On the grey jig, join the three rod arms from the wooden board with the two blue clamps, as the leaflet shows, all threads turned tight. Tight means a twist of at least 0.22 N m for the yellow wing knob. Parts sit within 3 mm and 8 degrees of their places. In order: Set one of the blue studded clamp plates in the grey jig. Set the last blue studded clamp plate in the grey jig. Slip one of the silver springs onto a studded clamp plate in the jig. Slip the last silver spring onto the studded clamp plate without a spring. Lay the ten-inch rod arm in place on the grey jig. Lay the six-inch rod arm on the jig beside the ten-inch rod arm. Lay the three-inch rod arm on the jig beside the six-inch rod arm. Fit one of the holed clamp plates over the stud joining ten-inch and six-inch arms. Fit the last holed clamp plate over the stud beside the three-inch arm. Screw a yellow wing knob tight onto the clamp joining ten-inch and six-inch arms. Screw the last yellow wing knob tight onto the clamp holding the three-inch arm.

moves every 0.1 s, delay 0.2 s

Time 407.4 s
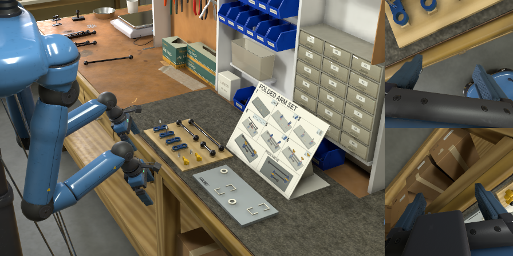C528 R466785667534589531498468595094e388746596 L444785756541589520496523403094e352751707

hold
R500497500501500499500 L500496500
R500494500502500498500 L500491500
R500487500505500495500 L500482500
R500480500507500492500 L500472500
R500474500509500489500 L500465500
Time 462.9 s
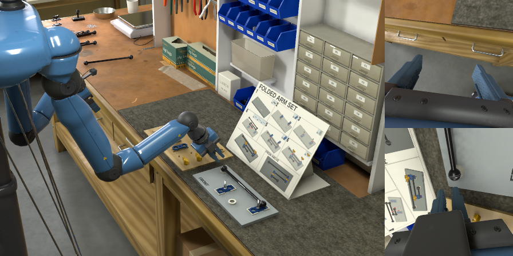C528 R528773708551581528429558461015e434746648 L393766809527581552553533422094e344751714

R475500550
R475499549
R475499549
R475500549
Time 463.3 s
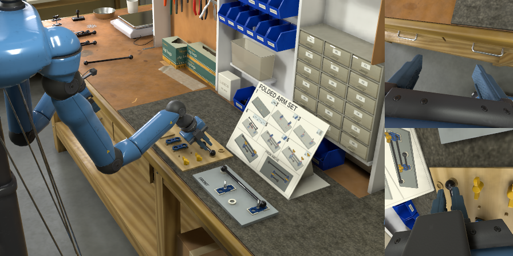C528 R517773731551581528429558461015e433744657 L393766809527581552553533422094e344751714

R476500549
R476500548
R477500546
R478502543
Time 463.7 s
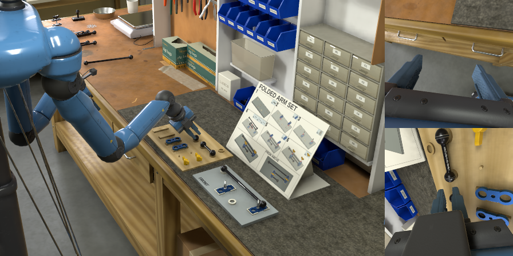C528 R505773755551581528429558461015e433738672 L393766809527581552553533422094e344751714

R479503540
R481505535
R487507525
R493507514
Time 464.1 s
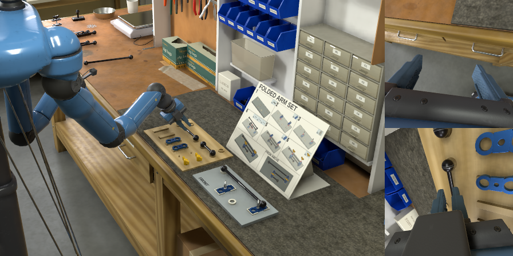C528 R495775773551581528429558461015e432731684 L393766809527581552553533422094e344751714

R497504506
hold
hold
hold
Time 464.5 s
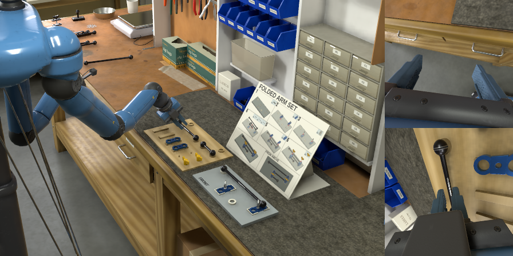C528 R493777777551581528429558461015e432729687 L393766809527581552553533422094e344751714

R502504501
R505509503
R508513504
R509514504
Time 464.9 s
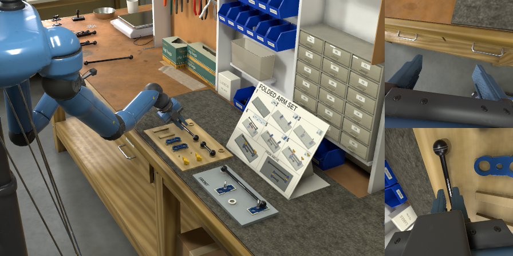C528 R494779777551581528429558461015e432728688 L393766809527581552553533422094e344751714

R508511504
R505507502
R502503501
hold
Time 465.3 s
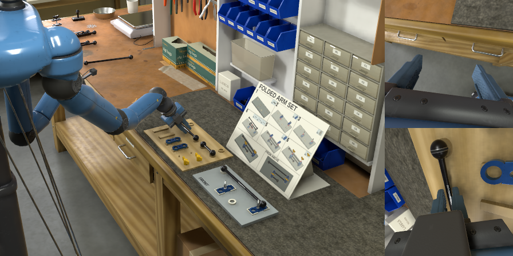C528 R498784779551581528429558460015e435725690 L393766809527581552553533422094e344751714

hold
R499500499500500500485
hold
hold
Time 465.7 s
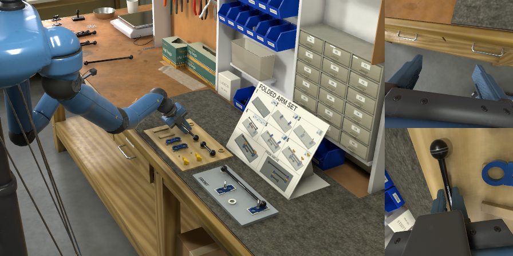C528 R498784779551581529429558461015e435724691 L393766809527581552553533422094e344751714

hold
R500500500
hold
hold
hold
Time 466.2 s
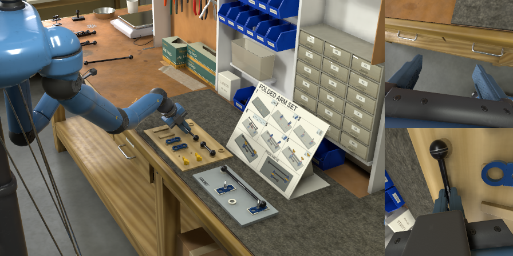C528 R498784779551581529429558461009e435725690 L393766809527581552553533422094e344751714

R500494500
R500487499
R501477496
R504470491
R509470479
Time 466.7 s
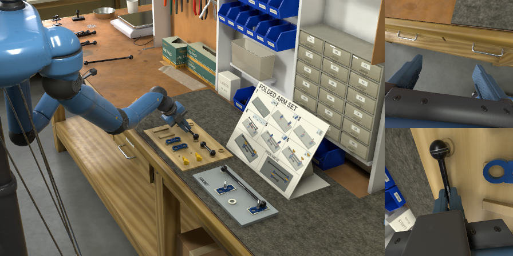C528 R498781779550581529429558461009e435725690 L393766809527581552553533422094e344751714

R514475466
R517483457
R519490452
R520495451
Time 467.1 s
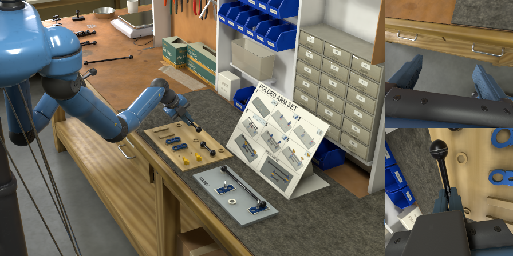C528 R501769770550581529429558461009e435731683 L393766809527581552553533422094e344751714

R520498451
R519499451
R519500451
R520500451
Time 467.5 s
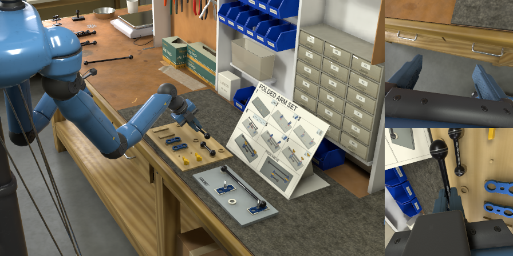C528 R510766749550581529429558461009e435739669 L393766809527581552553533422094e344751714

R520500451
R519500451
R519500451
R520500451
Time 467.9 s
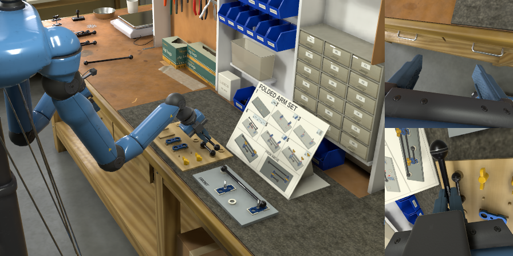C528 R519766727550581529429558460009e434744657 L393766809527581552553533422094e344751714

R520500452
R519499452
R519500451
R519499451
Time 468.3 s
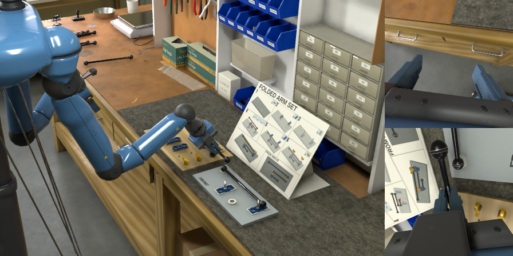C528 R528766705551581529429558460009e434746649 L393766809527581552553533422094e344751714

R519500453
R518500454
R518501455
R517502458
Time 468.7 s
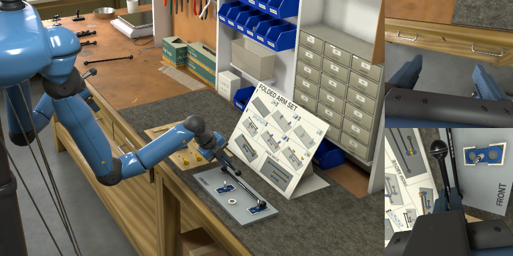C528 R537766681551581529429558460009e436746641 L393766809527581552553533422094e344751714

R516503461
R513505466
R510508472
R506509484
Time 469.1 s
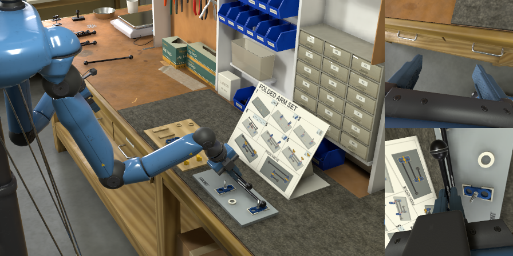C528 R545768663551581529429558460009e440745636 L393766809527581552553533422094e344751714

R502508494
R500505499
hold
hold
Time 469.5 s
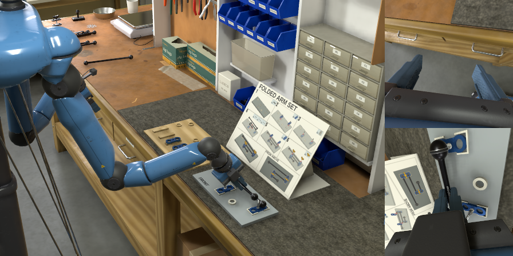C528 R547771657551581528429558460009e440745635 L393766809527581552553533422094e344751714

hold
R500506501
R500513501
R499518500
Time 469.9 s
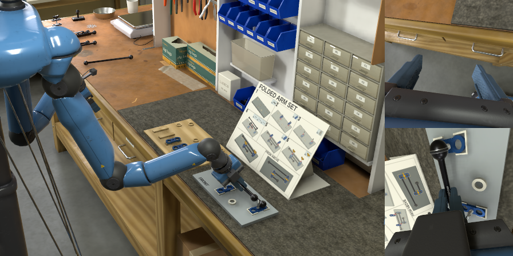C528 R547772657551581528429558460009e440745635 L393766809527581552553533422094e344751714

R499519500
R499516500
R499510500
R500504500
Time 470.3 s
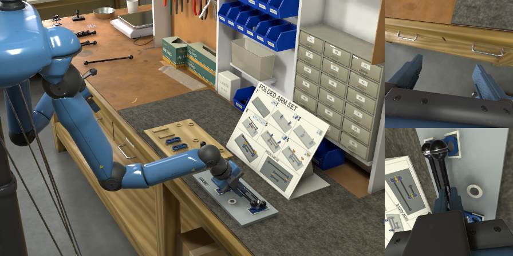C528 R547779657551581528429558460009e439746634 L393766809527581552553533422094e344751714

R500501500
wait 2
R500500500500500500510
R500500500500500500506
hold
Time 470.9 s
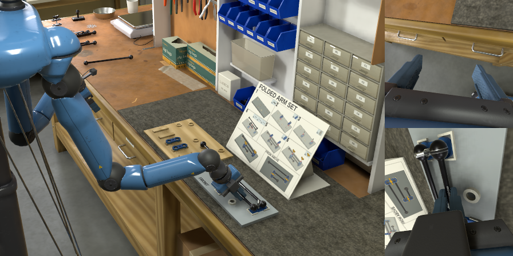C528 R547782657551581528429558461009e438746634 L393766809527581552553533422094e344751714

hold
hold
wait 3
R496494498
R493488497
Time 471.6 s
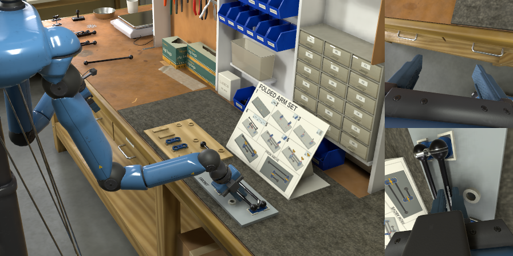C528 R547782657551581528429558461015e438746634 L393766809527581552553533422094e344751714

R493480498
R493475503
R491476518
R488480533
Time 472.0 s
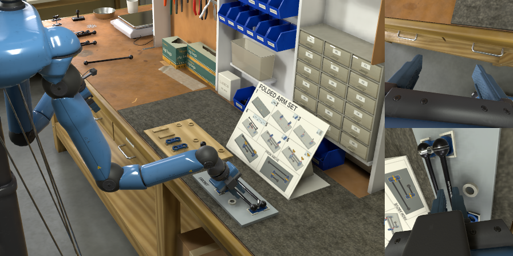C528 R544775657551581528429558461015e437747634 L393766809527581552553533422094e344751714

R485486544
R483491549
R482495551500499501500
R482497551
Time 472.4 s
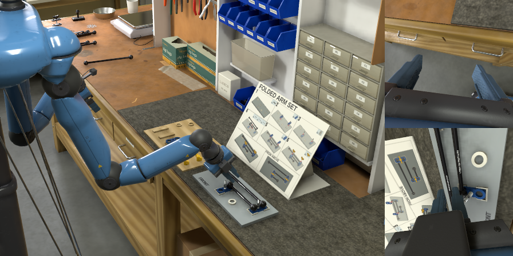C528 R539768669551581528429558461015e435747638 L393766809527581552553533422094e344751714

R482498551500500500500
R482500551
R482500551
R482500551
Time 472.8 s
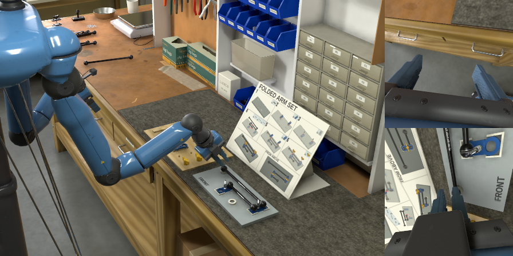C528 R531767692550582528429557460015e434747644 L393766809527581552553533422094e344751714

R482501550
R483503547
R484504545500500501500
R485507542
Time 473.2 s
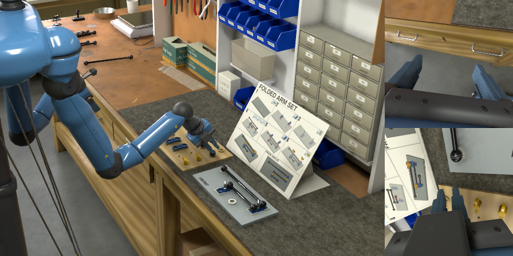C528 R523767714550582528428557460015e434745652 L393766809527581552553533422094e344751714

R487513537
R489517530
R493516519
R496513508
